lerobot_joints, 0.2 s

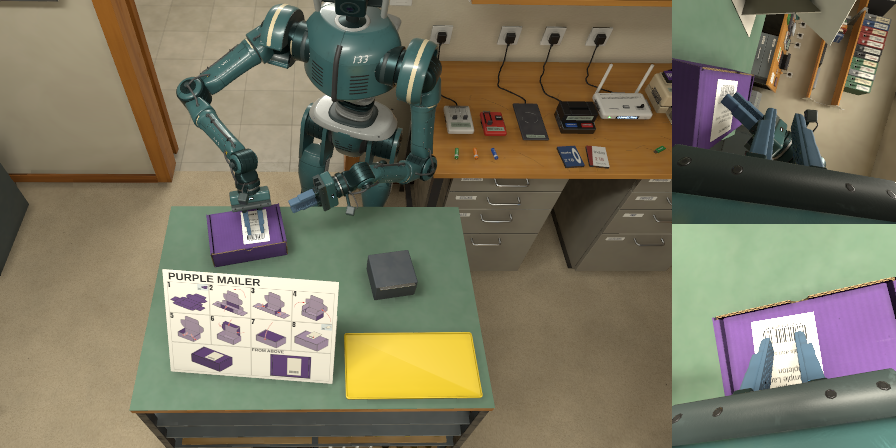R joints 67 36 -81 97 58 -62 28, 543 -88 965, 40 28 -87, 57 -82 0, 26. L joints 9 12 -22 119 38 -43 72, 495 19 1073, 71 -68 -15, 11 -11 99, 19. Torso joints 487. Base. Camera 1327 443 2269, -55 -20 -81, -37 93 2
{"right_j1.pos": 67.5, "right_j2.pos": 35.9, "right_j3.pos": -80.9, "right_j4.pos": 96.8, "right_j5.pos": 58.0, "right_j6.pos": -61.8, "right_j7.pos": 28.4, "right_grip.pos": 24, "left_j1.pos": 8.7, "left_j2.pos": 12.2, "left_j3.pos": -21.9, "left_j4.pos": 119.2, "left_j5.pos": 37.7, "left_j6.pos": -42.8, "left_j7.pos": 72.2, "left_grip.pos": 18, "t1.pos": 486.8, "forward.pos": 0.0, "left.pos": 0.0, "turn_left.pos": 0.0}

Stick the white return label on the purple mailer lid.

{"right_j1.pos": 68.2, "right_j2.pos": 35.1, "right_j3.pos": -80.7, "right_j4.pos": 96.1, "right_j5.pos": 58.6, "right_j6.pos": -62.6, "right_j7.pos": 28.3, "right_grip.pos": 24, "left_j1.pos": 8.7, "left_j2.pos": 12.2, "left_j3.pos": -21.9, "left_j4.pos": 119.3, "left_j5.pos": 37.7, "left_j6.pos": -42.9, "left_j7.pos": 72.2, "left_grip.pos": 18, "t1.pos": 486.4, "forward.pos": 0.0, "left.pos": 0.0, "turn_left.pos": 0.0}
